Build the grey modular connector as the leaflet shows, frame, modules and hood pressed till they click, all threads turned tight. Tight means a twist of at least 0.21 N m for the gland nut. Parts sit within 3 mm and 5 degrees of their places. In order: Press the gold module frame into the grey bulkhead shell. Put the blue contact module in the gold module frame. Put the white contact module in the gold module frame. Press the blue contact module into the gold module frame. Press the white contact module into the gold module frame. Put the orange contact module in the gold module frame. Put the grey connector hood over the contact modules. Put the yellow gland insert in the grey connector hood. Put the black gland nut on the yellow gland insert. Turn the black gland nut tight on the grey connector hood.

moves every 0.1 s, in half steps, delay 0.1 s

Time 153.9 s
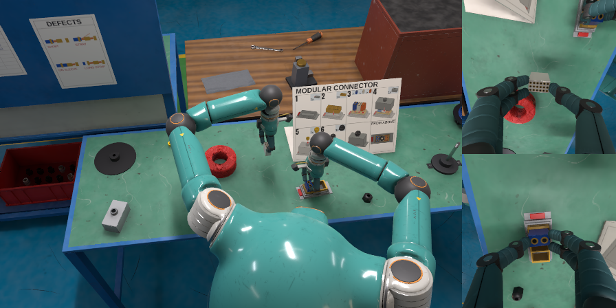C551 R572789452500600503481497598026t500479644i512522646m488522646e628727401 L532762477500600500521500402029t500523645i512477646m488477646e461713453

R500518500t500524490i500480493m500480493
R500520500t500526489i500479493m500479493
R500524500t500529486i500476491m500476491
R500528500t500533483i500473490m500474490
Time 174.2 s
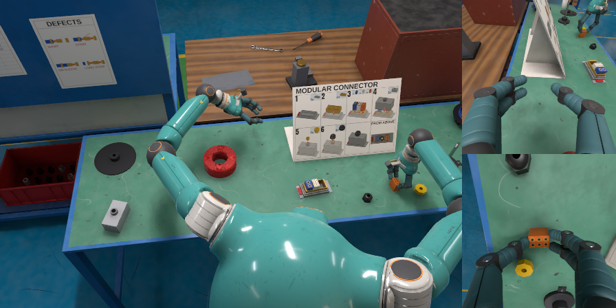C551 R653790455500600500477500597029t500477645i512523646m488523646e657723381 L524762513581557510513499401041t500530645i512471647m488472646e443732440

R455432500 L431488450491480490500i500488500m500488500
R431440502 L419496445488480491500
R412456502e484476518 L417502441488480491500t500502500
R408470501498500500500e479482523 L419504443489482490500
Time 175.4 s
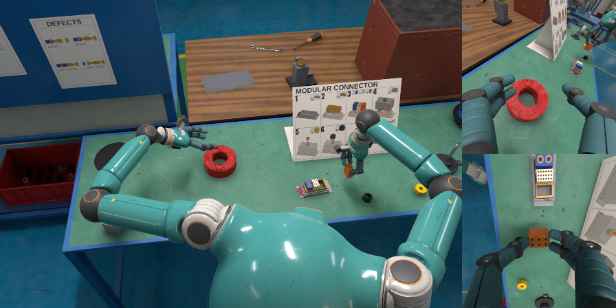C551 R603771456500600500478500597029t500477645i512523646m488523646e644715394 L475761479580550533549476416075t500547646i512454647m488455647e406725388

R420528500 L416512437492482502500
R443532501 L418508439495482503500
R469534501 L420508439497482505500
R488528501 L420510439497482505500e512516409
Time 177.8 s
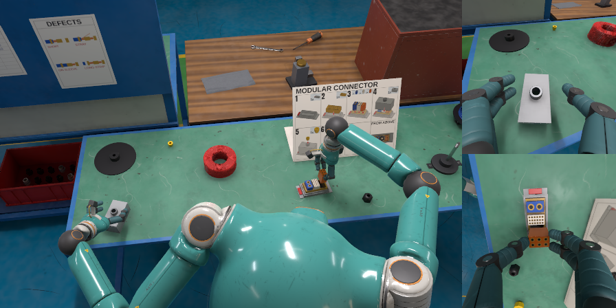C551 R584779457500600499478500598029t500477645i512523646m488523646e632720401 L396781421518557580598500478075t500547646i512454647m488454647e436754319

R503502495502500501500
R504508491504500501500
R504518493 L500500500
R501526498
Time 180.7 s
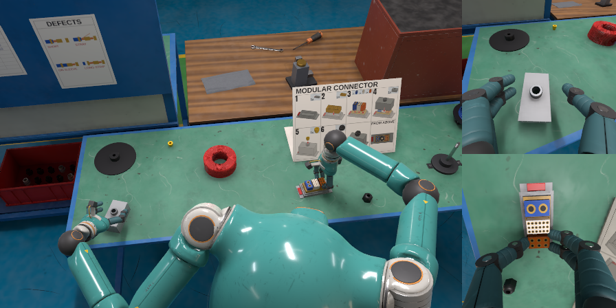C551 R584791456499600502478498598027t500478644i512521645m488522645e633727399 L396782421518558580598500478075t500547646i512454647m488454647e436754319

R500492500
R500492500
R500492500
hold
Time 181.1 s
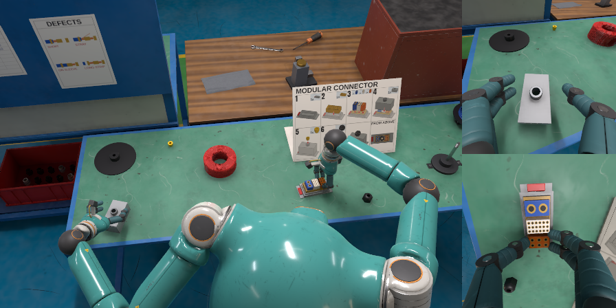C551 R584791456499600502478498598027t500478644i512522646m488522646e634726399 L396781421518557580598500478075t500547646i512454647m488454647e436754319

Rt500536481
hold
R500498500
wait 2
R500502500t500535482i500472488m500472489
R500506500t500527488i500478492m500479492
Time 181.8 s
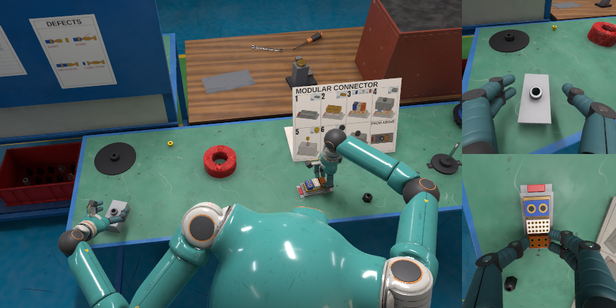C551 R584790456500600502478498598027t500478644i512522646m488522646e633726399 L396781421518557580598500478075t500547646i512454647m488454647e436754319

Rt500510497i500492498m500492498
Rt500499500i500501500m500501500
Rt500498500i500502500m500502500
Rt500498500i500503500m500503500
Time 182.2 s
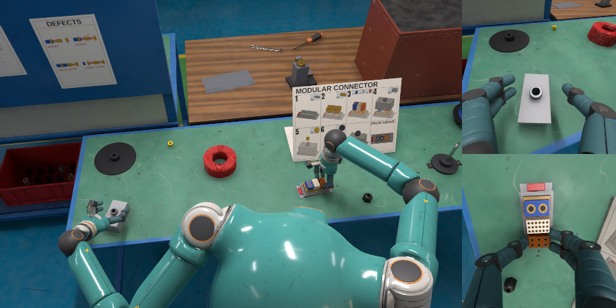C551 R584791456499600502478498598031t500475645i512523646m488523646e633726399 L396781421518557580598500478075t500547646i512454647m488454647e436754319

Rt500498500
Ri500502500
Ri500502500m500501500
Rt500498500i500502500m500502500
Ri500502500m500502500
Rm500502500
Rt500499500
Rt500499501
R500496500
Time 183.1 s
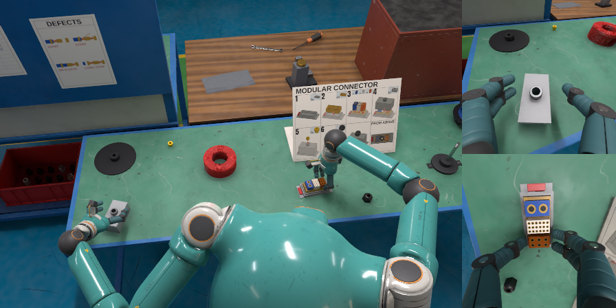C551 R584791456499600502478498598039t500472645i512528646m488528646e633726399 L396782421518557580598500478075t500547646i512454647m488454647e436754319

R500480500
R502460500500502502500
R509456502500510508500
R517462502497518515500
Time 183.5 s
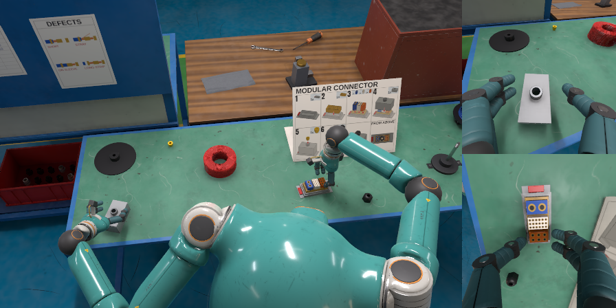C551 R585785456498600502480498598040t500471646i512528646m488528646e634724399 L396782421518557580598500478075t500547646i512454647m488454647e436754319

R528472504496524519500
R536478506497526523500
R543484508497528523500
R547488508499528523500
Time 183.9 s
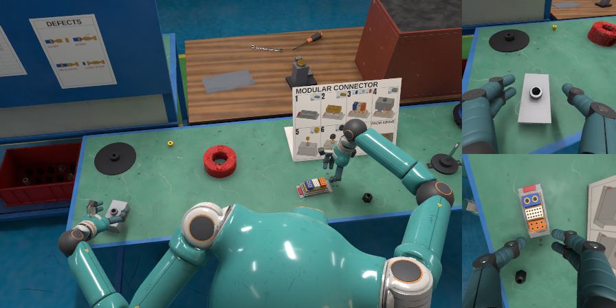C551 R591779457483599502498498600040t500471646i512528646m488528646e641724395 L396782421518557580598500478075t500547646i512454647m488454647e436754319

R549490507502528524500
R549492507502526524500
R549494509503526522500
R551496509505528521500
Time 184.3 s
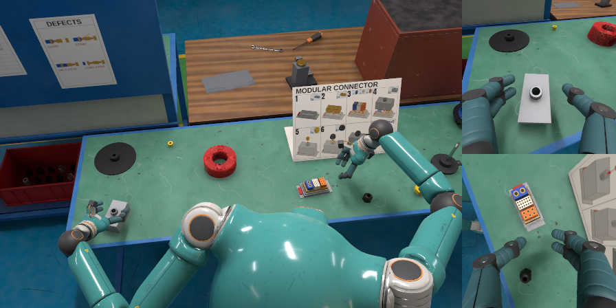C551 R601777459467594507519499598040t500471646i512528646m488528646e650727387 L396781421518557580598500478075t500547646i512454647m488454647e436754319

R551496507507528523500e539512456
R551496507507528523500
R551496507507526523500
R549498507509526521500
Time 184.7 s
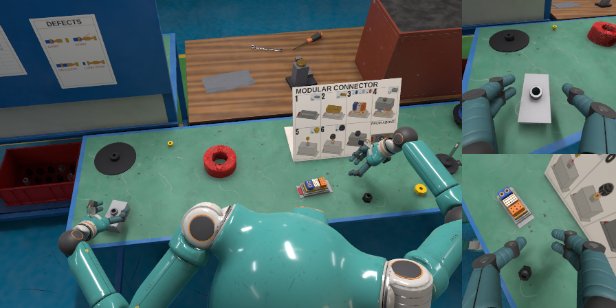C551 R612776461455587520540499592040t500471646i512528646m488528646e657730378 L396781421518557580598500478075t500547646i512454647m488454647e436754319

R551498507511528520500
R549498507513528520500
R547500508513528520500
R545500506513528520500
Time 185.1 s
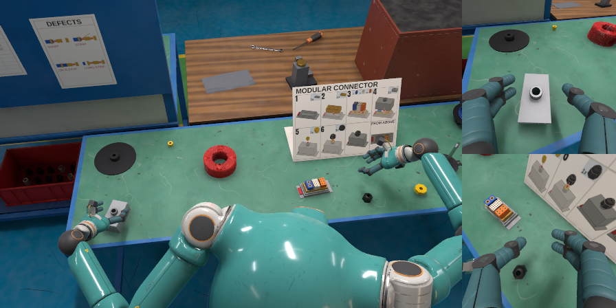C551 R623775463448577538558499581040t500471646i512528646m488528646e663735368 L396782421518557580598500478075t500547646i512454647m488454647e436754319

R542500505515528519500
R540500505516526517500
R533500502515524513500
R525500502513522511500
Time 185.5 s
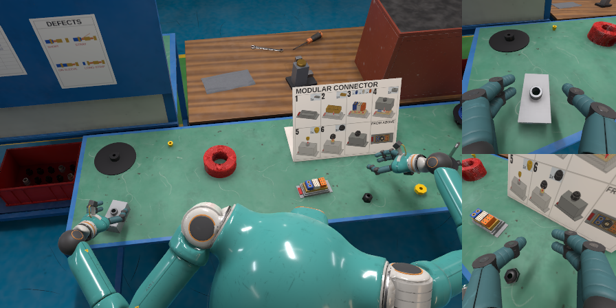C551 R632775464448565556573500568040t500471646i512528646m488528646e666740358 L396782421518557580598500478075t500547646i512454647m488454647e436754319

R515500503511516510500
R506500501508512508500
R502500500
hold
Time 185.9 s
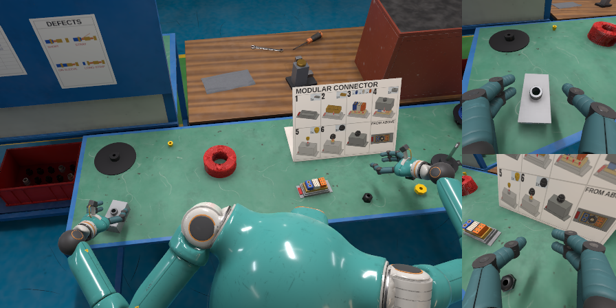C551 R635775465451557566581500559040t500471646i512528646m488528646e667744352 L396782421518557580598500478075t500547646i512454647m488454647e436754319

hold
hold
hold
R499502502
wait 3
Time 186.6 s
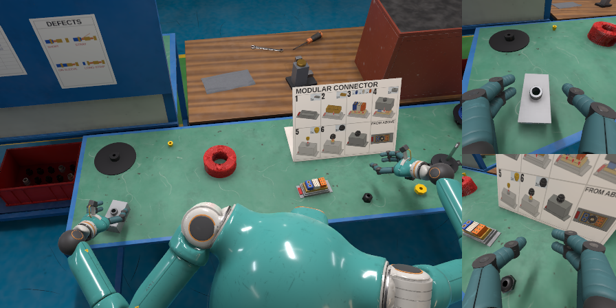C551 R635775465451557566581500559040t500471646i512528646m488528646e667744352 L396782421518557580598500478075t500547646i512454647m488454647e436754319

L496516499500498500500
L493532497498498500500
L494542499
L496542501
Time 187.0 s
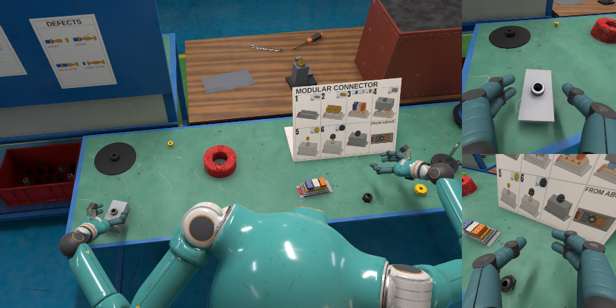C551 R635775465451557566581500559040t500471646i512528646m488528646e667744352 L395786421517558580598500479075t500547646i512454647m488454647e436755320

L498538499
L500532500
L500520500
hold
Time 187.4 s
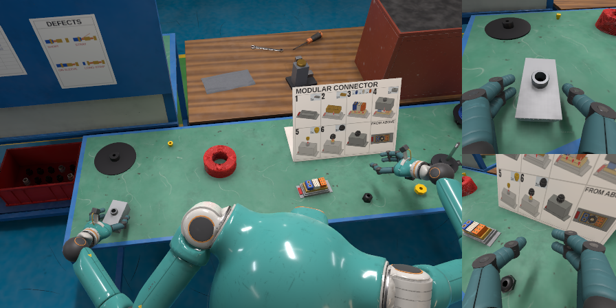C551 R635775465451557566581500559040t500471646i512528646m488528646e667744352 L395794421517558580598500479075t500547646i512454647m488454647e438759322

hold
Lt500496500i500504500m500504500
Lt500488500i500512500m500512500
Lt500488500i500512500m500512500
Lt500488500i500512500m500512500
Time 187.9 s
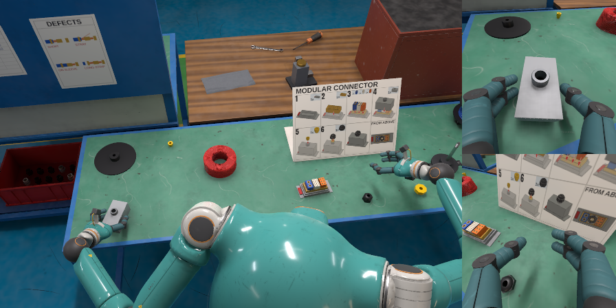C551 R635775465451557566581500559040t500471646i512528646m488528646e667744352 L395794421517558579598500479061t500540646i512461647m488461647e438759322

Lt500495499i500504499m500504499
Lt500482495i500513497m500513497
Lt500466488i500525493m500525493
Lt500459481i500532489m500533489
Lt500460483i500532490
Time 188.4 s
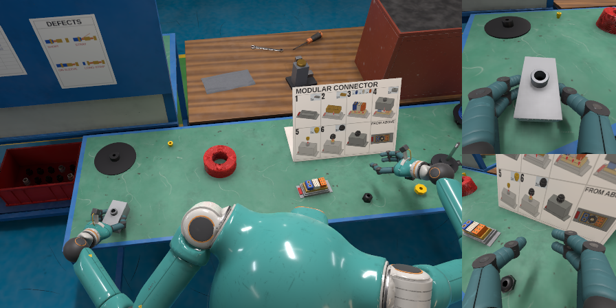C551 R635775465451557566581500559040t500471646i512528646m488528646e667744352 L395794421517558579598500479050t500533645i512466646m488466646e438759322

Lt500460482i500534489m500535489
Lt500462483i500533489m500534489
Lt500462484i500532490m500533490
Lt500463485
L500496500m500532490
L502478500t500464485i500531490
L509458502500506500500i500531491
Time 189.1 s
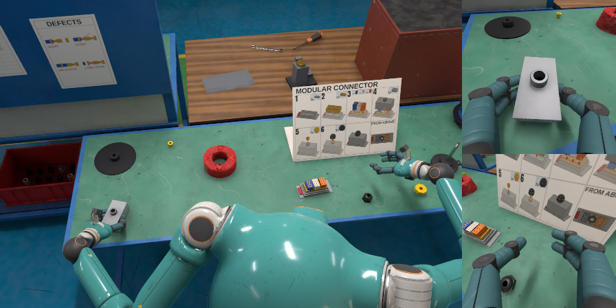C551 R635775465451557566581500559040t500471646i512528646m488528646e667744352 L395793421517558579598500479049t500532645i512466646m488466646e438759322

L531454509498516499500
L555458518497526497500
L577470523495532495500
L591480528495532495500
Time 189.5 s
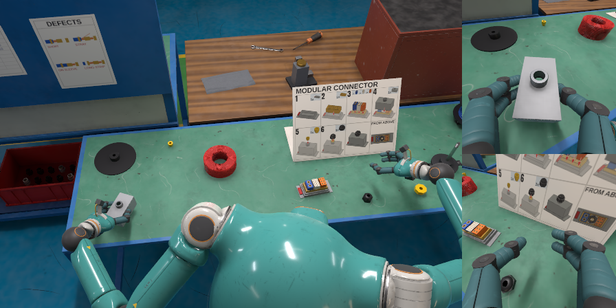C551 R635775465451557566581500559040t500471646i512528646m488528646e667744352 L404784423529559575594498466049t500533645i512466646m488466646e434754321

L595488529494530493500
L595492527494530493500
L597494527496528493500
L597496527497526495500
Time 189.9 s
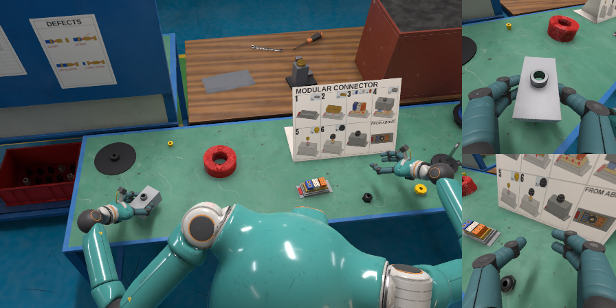C551 R635775465451557566581500559040t500471646i512528646m488528646e667744352 L425782429547561564583492446049t500533645i512466646m488466646e430753324

L597498527497526495500
L596496525497524495500
L596496525497522495500
L596496525499522494500
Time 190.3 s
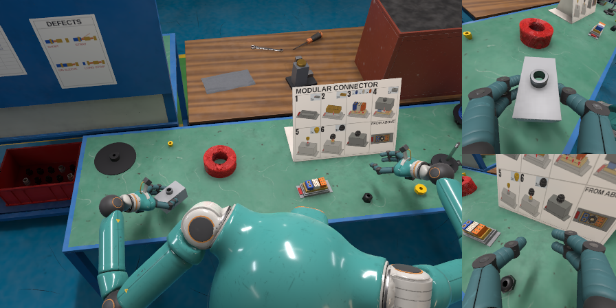C551 R635775465451557566581500559040t500471646i512528646m488528646e667744352 L447781435561560552572487431049t500533645i512466646m488466646e427755331

L598496522499522494500
L598496522499520494500
L596496523499518496500
L598496522499516496500e499530556
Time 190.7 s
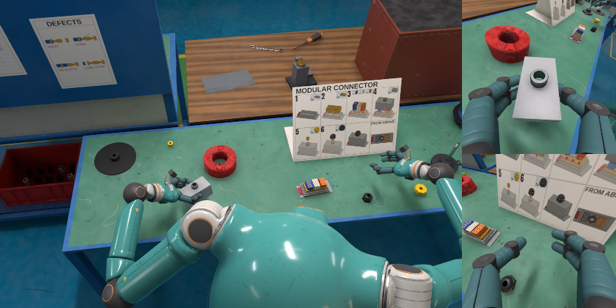C551 R635775465451557566581500559040t500471646i512528646m488528646e667744352 L468780440570558541559484421049t500532645i512466646m488466646e424759340

L597494521501516496500
L597494521501516498500
L597496519501514498500
L599494518501514498500
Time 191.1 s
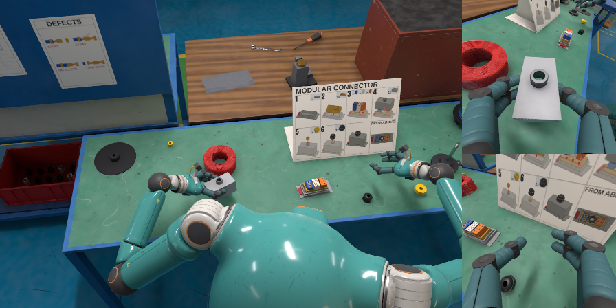C551 R635775465451557566581500559040t500471646i512528646m488528646e667744352 L490780444576556533549483415049t500532645i512466646m488466646e424764354

L599492518502512500500
L599492518504512499500
L598492516504510499500e533532579
L598492516504510499500e541532581
